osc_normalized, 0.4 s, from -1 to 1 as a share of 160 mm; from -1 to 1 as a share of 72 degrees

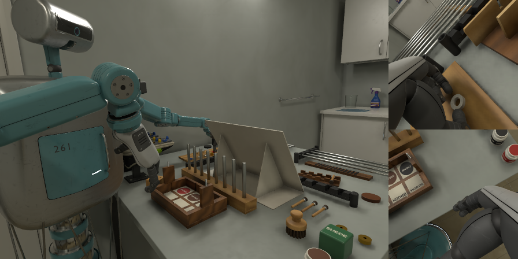R 412 -6 235, -72 23 -66, 69 19 -70, 96, tips 15 -12 123, 21 106 124, 4 106 125. L 190 855 13, 0 0 -100, -48 -88 0, 18, tips 17 -24 106, 17 -70 108, 6 -44 74. Base. Camera 823 -337 416, -56 81 -18, 82 56 -4

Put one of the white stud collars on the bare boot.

[0.000, 0.000, 0.000, 0.000, 0.000, 0.000, -1.00, 0.000, 0.000, 0.000, 0.000, 0.000, 0.000, 0.000, 0.000, 0.000, 0.001, 0.001, -0.040, 0.000, 0.000, 0.000, 0.63, 0.000, 0.000, 0.000, 0.000, 0.000, 0.000, 0.000, 0.000, 0.000, 0.000, 0.000, 0.000]
